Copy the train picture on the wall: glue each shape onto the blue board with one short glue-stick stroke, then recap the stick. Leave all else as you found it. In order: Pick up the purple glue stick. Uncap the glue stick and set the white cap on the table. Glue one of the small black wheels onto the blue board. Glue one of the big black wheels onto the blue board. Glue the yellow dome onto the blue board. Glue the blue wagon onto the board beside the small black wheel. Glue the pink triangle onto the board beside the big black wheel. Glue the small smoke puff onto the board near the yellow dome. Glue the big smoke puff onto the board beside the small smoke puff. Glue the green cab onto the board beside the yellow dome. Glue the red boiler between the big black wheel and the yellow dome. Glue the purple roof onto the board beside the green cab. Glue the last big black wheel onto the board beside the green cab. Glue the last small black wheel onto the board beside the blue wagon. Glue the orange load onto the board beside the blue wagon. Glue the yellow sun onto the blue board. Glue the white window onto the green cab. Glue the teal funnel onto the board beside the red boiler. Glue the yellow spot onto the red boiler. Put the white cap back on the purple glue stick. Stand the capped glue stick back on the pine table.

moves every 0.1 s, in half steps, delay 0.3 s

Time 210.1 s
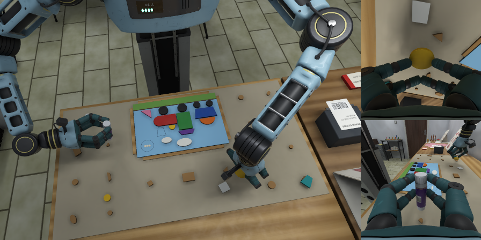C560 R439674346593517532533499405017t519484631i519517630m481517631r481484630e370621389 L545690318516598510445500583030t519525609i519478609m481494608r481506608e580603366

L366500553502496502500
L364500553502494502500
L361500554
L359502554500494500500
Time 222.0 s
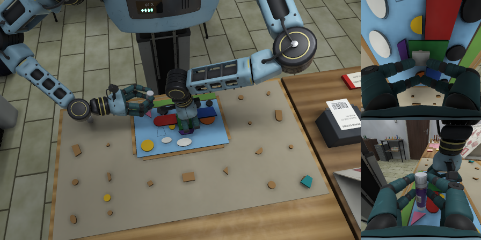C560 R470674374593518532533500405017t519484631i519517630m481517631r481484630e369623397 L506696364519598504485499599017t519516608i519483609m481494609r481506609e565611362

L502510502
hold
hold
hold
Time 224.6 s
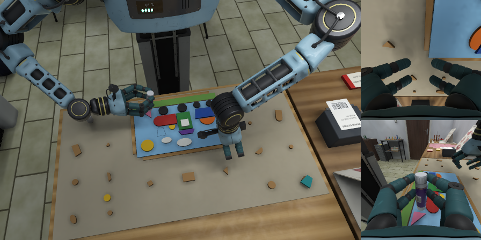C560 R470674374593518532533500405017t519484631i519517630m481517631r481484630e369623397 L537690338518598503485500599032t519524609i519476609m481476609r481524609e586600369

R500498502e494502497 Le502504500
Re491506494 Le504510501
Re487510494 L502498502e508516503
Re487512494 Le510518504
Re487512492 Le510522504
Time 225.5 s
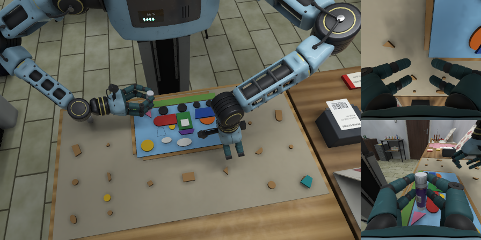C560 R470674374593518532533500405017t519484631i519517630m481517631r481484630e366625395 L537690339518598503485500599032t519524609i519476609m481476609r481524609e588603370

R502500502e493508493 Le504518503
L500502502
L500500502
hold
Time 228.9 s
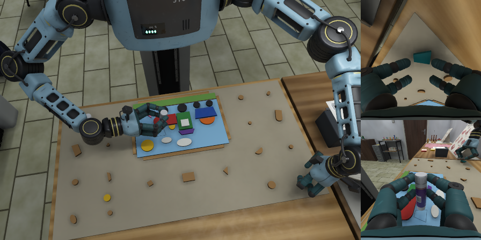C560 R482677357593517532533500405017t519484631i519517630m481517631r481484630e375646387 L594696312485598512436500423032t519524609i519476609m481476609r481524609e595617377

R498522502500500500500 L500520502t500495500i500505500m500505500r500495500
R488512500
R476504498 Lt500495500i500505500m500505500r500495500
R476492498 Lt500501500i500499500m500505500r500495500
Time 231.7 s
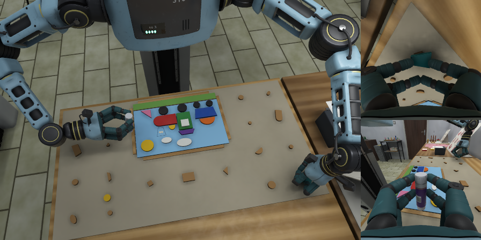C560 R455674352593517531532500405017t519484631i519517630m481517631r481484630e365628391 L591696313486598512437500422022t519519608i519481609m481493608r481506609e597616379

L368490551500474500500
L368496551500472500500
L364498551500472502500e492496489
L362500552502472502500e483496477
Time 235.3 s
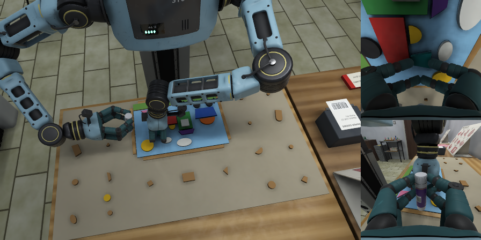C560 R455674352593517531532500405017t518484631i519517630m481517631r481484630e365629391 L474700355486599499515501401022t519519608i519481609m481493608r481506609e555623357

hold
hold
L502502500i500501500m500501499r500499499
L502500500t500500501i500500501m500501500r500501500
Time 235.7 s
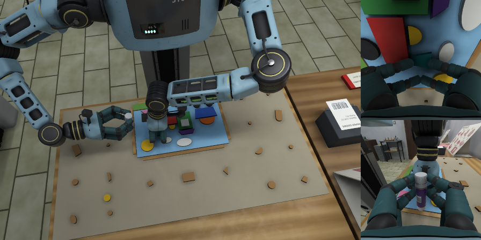C560 R455674353593517531532500405017t518484631i519517630m481517631r481484630e365629391 L474701355487599499515501401022t519519608i519481608m481493608r481506609e555624358

L502498502t500502500i500498500m500498500r500502500
L502496502t500505501i500496501m500496500r500504500
L508484503t500507501i500494502m500488500r500512500
L517470505t500504501i500493503m500486500r500514500
L537446508t500499500i500497501r500512500
L553430509t500498500i500502500e556456505
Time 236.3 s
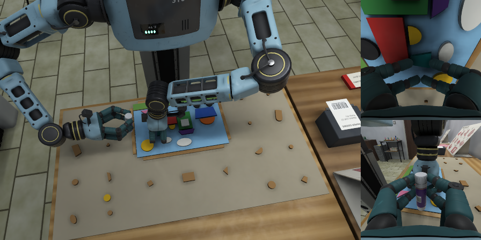C560 R455674352593517531532500405017t518484631i519517630m481517631r481484630e365629391 L474701355487599499515501401027t519522609i519479608m481491609r481509609e555624357

L555432509i500503499m500497500e560456508
L547446510e549460508
L527468506e528476505
Le512488502
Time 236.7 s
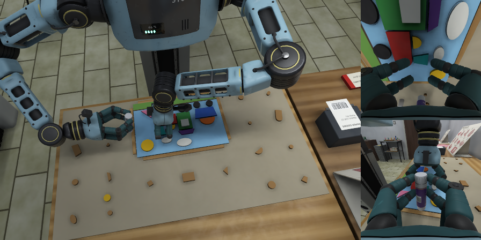C560 R455674353593517531532500405017t518484631i519517630m481517631r481484630e365629391 L481691356486599499515501401031t519523609i519475610m481478609r481522609e561619358

hold
L502498502
hold
hold
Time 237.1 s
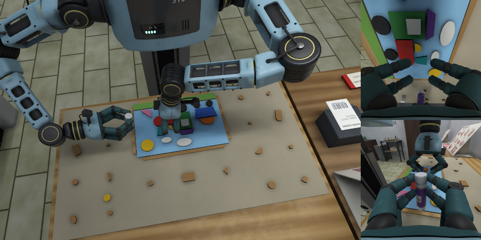C560 R455674352593517531532500405017t518484631i519517630m481517631r481484630e364629391 L485686357486599499515501401029t519523609i519477609m481478609r481522609e567614359

Lt500501503i500499503m500498503r500502503
Lt500511513i500490513m500489513r500511513
Lt500525520i500474521m500473521r500527521
Lt500537518i500465519m500465519r500535519
Lt500532510i500467511m500467511r500533511
Li500478503m500478503r500522503
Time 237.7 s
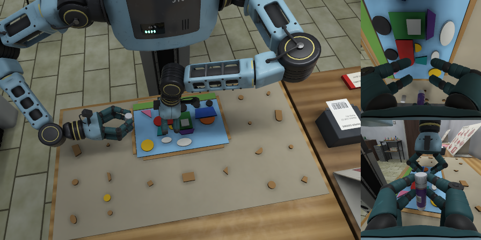C560 R455674353593517531532500405017t518484631i519517630m481517631r481484630e365629391 L485686357486599499515501401034t519525613i519475613m481475613r481525613e567614359

hold
hold
hold
L506490501501488506500t500489500i500512500m500512500r500488500
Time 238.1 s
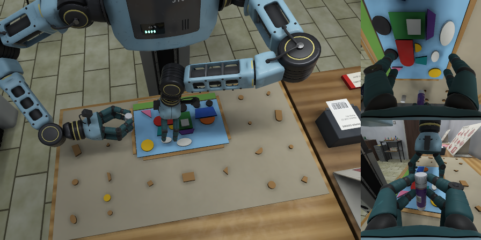C560 R455674353593517531532500405017t518484631i519517630m481517631r481484630e365629391 L485686357486599499515501401109t519564632i519439632m481438631r481562632e567614359

L512478500504472515500i500512500r500488500
L520462501508450526500t500490499i500511500m500512500r500489500
L526452502513434534500t500491499i500510499m500511499r500490499
L530448501518424537500t500490500i500511500m500511500r500489500
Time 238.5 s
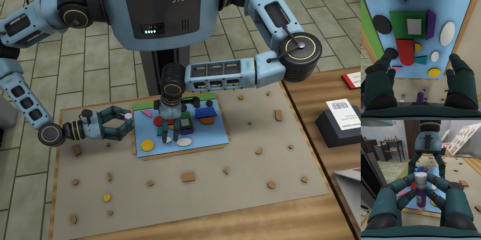C560 R455674352593517531532500405017t518484631i519517630m481517631r481484630e365629391 L486685357485599499519502402104t519560632i519439632m481439632r481561632e568614359

L530452501524420540500t500489500i500511500m500511500r500489500
L530458501528422541500t500488500i500511500m500512500r500489500
R502498502 L530464501531424544500t500489500i500511500m500512500r500489500e582518580
R510496502 L531470499535426544500t500489500i500511500m500512500r500489500e574514583
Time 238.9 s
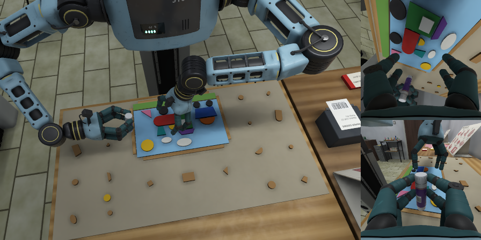C560 R455674353593517531532500405017t518484631i519517630m481517631r481484630e365629391 L490677357466594497554517417079t519548631i519452631m481453631r481548631e582615366

R522494504500502498500 L531476499541428545500t500488500i500511500m500512500r500489500
R542490503501504494500 L529484499545432546500t500489500i500512500m500511500r500488500
R556488503501508492500t501523489i499466480m499463476r499535477 L528490501549436547500t500496499i500507499m500507499r500493499
R564486502501508492500 L530494501553438547500t500487497i500520495m500520495r500480495
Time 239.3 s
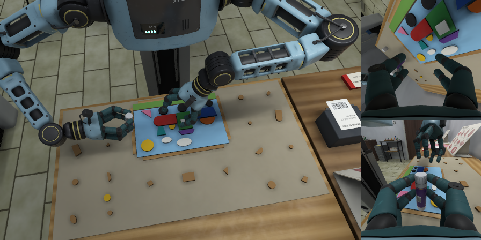C560 R456674352593517531532500405017t518484631i519517630m481517631r481484630e365629391 L494670356445583493576547456053t519534631i519465631m481466631r481536631e597618380

R566484503501508492500 L532498501559440550500t500495499i500506499m500506499r500494499
R568484503501508492500 L530504501563444551500t500488497i500517495m500516495r500483495
R570484503501510492500 L528508501563450549500t500505501i500494502m500493502r500506502
R569484501501510492500 L529510499565456547500m500492502
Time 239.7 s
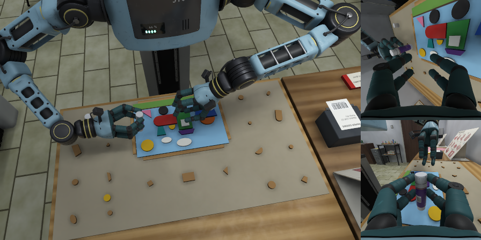C560 R465672353595513528528500404017t519484631i519517630m481517631r481484630e367634391 L499668356426567490567574505027t519522630i519479630m481480630r481521630e606621395

R567484501501508492500 L529510499567460547500
R564484502501508492500e524534488 L526510500571464550500t500503501
R564484502501508492500 L526508500571468550500
R566484503501508494500 L526508500573474550500
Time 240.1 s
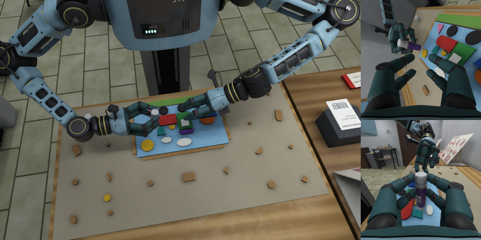C560 R478669353597507523523499403017t519484631i519517630m481517631r481484630e371642391 L504669356412547488534578552028t519523630i519478630m481479630r481522630e610623407

R566484503501508494500 L526506500575478551500
R554488503501508494500 L524502500577484551500
R538492502 L523500498573488550500
R520494503 L518498499562492543500
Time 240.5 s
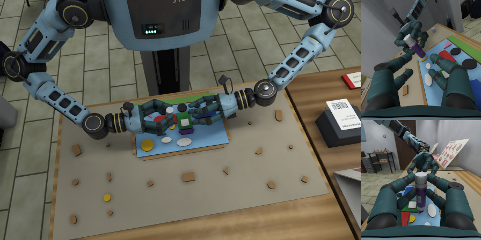C560 R490666353598503519519499402017t519484631i519517630m481517631r481484630e376648388 L509670356404524487501552586033t519525631i519476631m481475631r481525631e610626414

L514496500545494532500
L508496501527498519500
hold
hold
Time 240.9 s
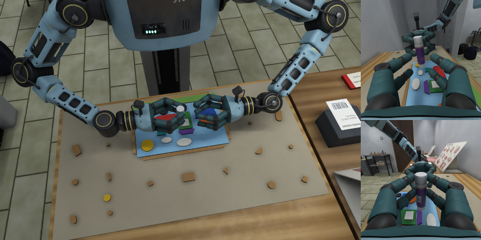C560 R496665353599501516516499401017t519484631i519517630m481517631r481484630e380653387 L513670355401502485485509598033t519525631i519475631m481475631r481525631e609631415

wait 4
L498500502
L496500501
hold
hold
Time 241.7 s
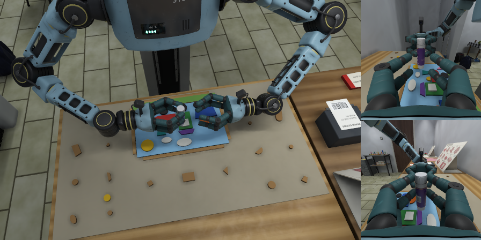C560 R496665353599501516516499401017t519484631i519517630m481517631r481484630e380653387 L513670355401498484484500599033t519525631i519475631m481475631r481525631e609632415

hold
L478498498
L456498497498500498500
L440496494
L440498492
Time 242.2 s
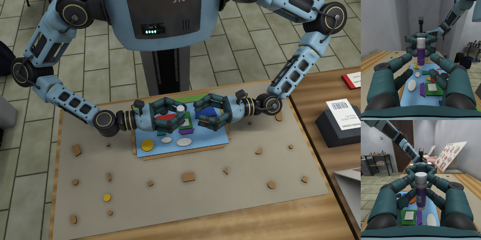C560 R496665353599501516516499401017t519484631i519517630m481517631r481484630e380653387 L513670355401498484484500599033t519525631i519475631m481475631r481525631e608632415

L450498494
L462498496
L476498498
L484498499t500495500i500505500m500505500r500495500
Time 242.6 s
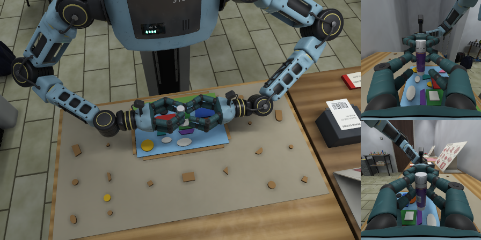C560 R496665353599501516516499401017t519484631i519517630m481517631r481484630e380653387 L504670354401498485485501599033t519525631i519475631m481475631r481525631e606636411

hold
L496500501t500495500i500505500r500495500
L498500502t500495500i500505500m500505500r500495500
Lt500495500i500505500m500504500r500495500
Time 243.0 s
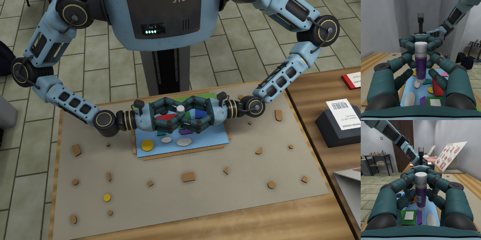C560 R496665353599501516516499401017t519484631i519517630m481517631r481484630e380653387 L499669353401499485485501599032t519524631i519476631m481476631r481524631e604638409

Lt500495500i500505500m500504500r500495500
Lt500496499i500507498m500506498r500493498
Lt500486494i500522490m500521491r500479490
Lt500477488i500535480m500534481r500466480
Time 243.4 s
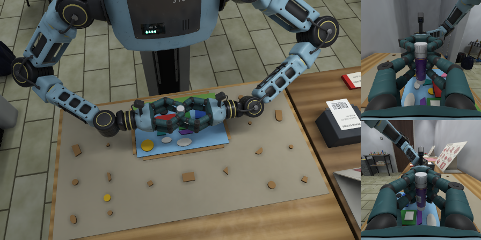C560 R496665353599501516516499401017t519484631i519517630m481517631r481484630e380653387 L498669353401499485485501599020t519518631i519481632m481481631r481519631e604639409

Lt500475486i500538476m500537477r500463477
Lt500476487i500537477m500536478r500465478
Lt500477488
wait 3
Rt500519491i499470484m499467480r499532480
Rt500513496i499479492m499477490r499521490
Rt500491504i500501503m500498502r500501502
Rt500472505i500531505m500531505r500468505
Rt500455501i500541502m500541502r500458503
Rt500461497i500542498m500539499r500460499
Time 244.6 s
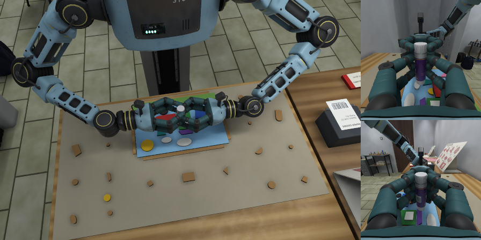C560 R496665353599501516516499401018t519484631i519517631m481517631r481484630e380653387 L498669353401499485484501599016t519516630i519483631m481483630r481516630e604639408

Rt500475495i500529495m500529495r500472496
Rt500489497r500484496
hold
R496500501t500499500i500502499m500503499r500497499
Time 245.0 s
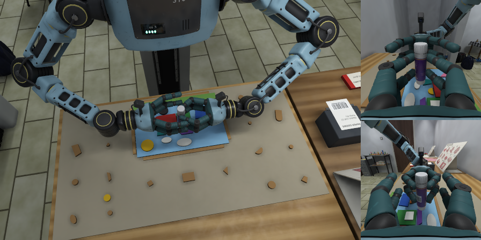C560 R496665353599501516516499401098t519441633i519555634m481554634r481446634e380653387 L498669353401499484484501599016t519516630i519483631m481483630r481516630e604639409

R480500499t500501500
R458500495t500506500i500494500m500495500r500505500
R429500488t500511500i500488500m500489500r500511500
R410500483496500501500t500511500i500488500m500489500
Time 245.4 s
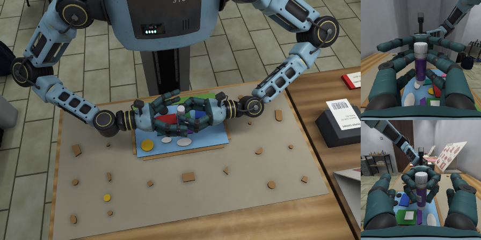C560 R496665353599501516516499401112t519434631i519565631m481565631r481435632e380652387 L498669353401499484484501599016t519516630i519483631m481483630r481516630e604639408

R413506474485502508500t500510499i500489499m500489499r500510499
R428512468473502516500t500510499i500489499m500490499r500510499
R450518461462500522500t500511497i500489495m500489497r500510499e478456486
R460520457453500527500t500512489i500487488m500488490r500511492
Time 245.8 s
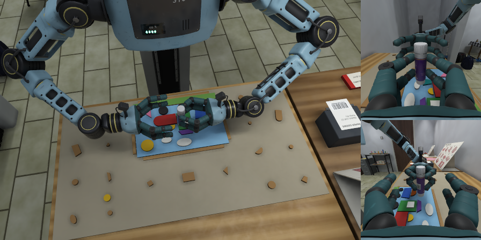C560 R483665350599502516516498401093t519446632i519554631m481555632r481445632e374647390 L498669353401499485485501599016t519516630i519483631m481483630r481516630e604639409

R465522452448498530500t500517483i500482483m500485485r500513487
R465524452448496532500t500515484i500485485m500485484r500517483
R467524454450494534500t500511488i500489488m500488487r500514485
R467522454450492532500t501509493i500492492m500491490r500510489
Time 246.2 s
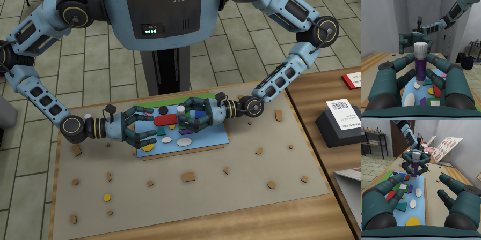C560 R474668343597518513517477404064t519460625i519540625m481541627r481457628e370639390 L498669353401499484484501599016t519516630i519483631m481483630r481516630e604638408

R469522454452488533500t500508496i500492495m500492494r500508493
R469522454454486533500t500503499i500492498m500491497r500508497
R469520456456484535500t500505500i500496499m500497499r500505498
R469516456456484535500t500503500i500496500m500495500r500505499
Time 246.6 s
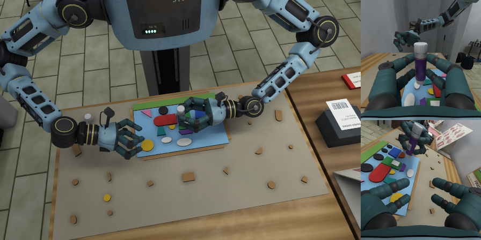C560 R468673334591541508528453416034t519476610i519526610m481527611r481473612e368635386 L498669353401499484484501599016t519516630i519483631m481483630r481516630e604638409

R469510456458482536500t500502499i500498499m500498499r500502498
R469504456460480536500t500502498i500496498m500495498r500504498
R471500457462476536500t500501500i500499500m500499500r500502500
R471498455464474537500
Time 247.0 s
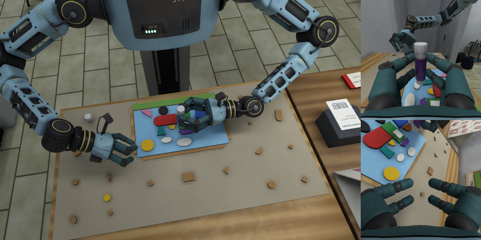C560 R462677326580560502547440435023t519481609i519520609m481520609r481479609e369633383 L498669353401499484484501599016t519516630i519483631m481483630r481516630e604638409

R471498455465474539500t500500501i500501501r500500501
R471496455467472539500
R469496454467470541500
R469498454469466542500
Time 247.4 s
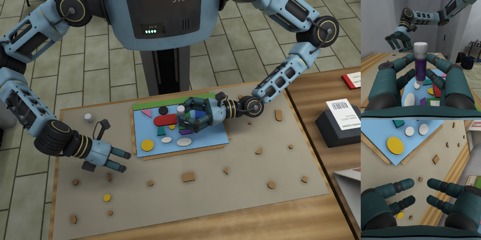C560 R456678317565576497568440458020t519482609i519518609m481518609r481482609e371633378 L498669353401499484484501599016t519516630i519483631m481483630r481516630e604638409

R469504454473466542500
R471510455475466542500
R471522455477466543500
R471534457479464541500
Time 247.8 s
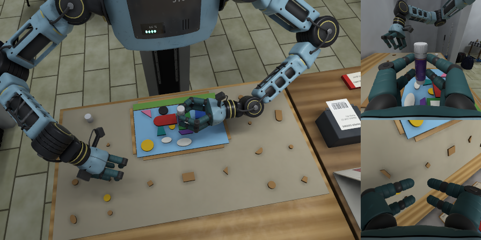C560 R450678309546589492587454484021t519482609i519518609m481519609r481481609e374634372 L498669353401499484484501599016t519516630i519483631m481483630r481516630e604638409

R471556457483464542500
R472574459485466540500
R477574466488470535500
R484560475492478527500
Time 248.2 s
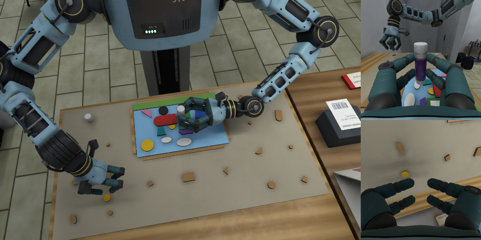C560 R445683300525596487597477509021t519482609i519518609m481519609r481481609e379635365 L498669353401499484484501599016t519516630i519483631m481483630r481516630e604638409

R490536488495486517500
hold
R500504502
hold
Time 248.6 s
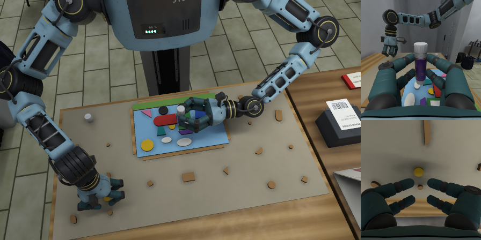C560 R440695294507598484596497527021t519482609i519518609m481519609r481481609e385638361 L498669353401499484484501599016t519516630i519483631m481483630r481516630e604638409

hold
hold
R502510502496500499500 L488508512501504496500
R502520500 L473518526501508492500
R502526502 L450534543503514484500t500478489i500537476
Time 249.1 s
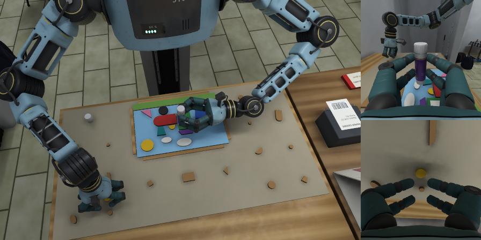C560 R440696294505598483596500528021t519482609i519518609m481519609r481481609e386639360 L498669353401499484484501599016t519516630i519483631m481483630r481516630e604638409

R500526502 L434546556503518480500
R500522502 L427554561502520476500
R500516502t500505500i500495500m500495500r500505500 L432556558502520478500
L452552543501516484500
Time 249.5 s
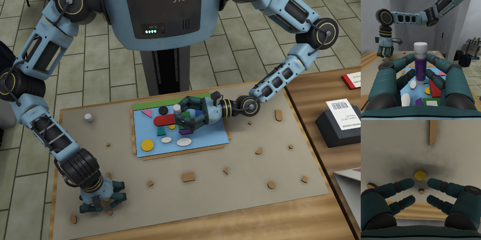C560 R440699293506598482596500528021t519482609i519518609m481519609r481481609e387639361 L494673357401503489489501599016t519516630i519483631m481483630r481516630e603639407

Rt500505500i500495500m500495500r500505500 L476544524502508490500
Rt500499500i500501500m500495500r500505500 L492534511
Rt500499500i500501500m500495500r500505500 L501524506
Rm500495500r500505500 L513514504
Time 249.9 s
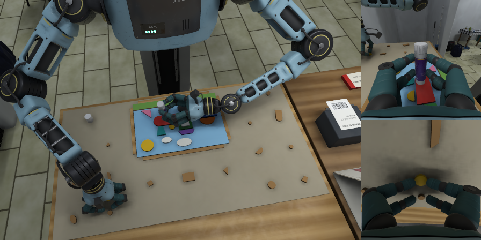C560 R440702293506598482596500528015t519485609i519516609m481516609r481484609e387641361 L482683366401515500500500600016t518516630i519483631m481483630r481516630e598642399

Rm500495500r500505500 L524504504
Rm500495500r500505500 L522492504
Rm500495500r500505500 L516482503
R500498500t500502499i500497499m500499499r500501499 L508472503
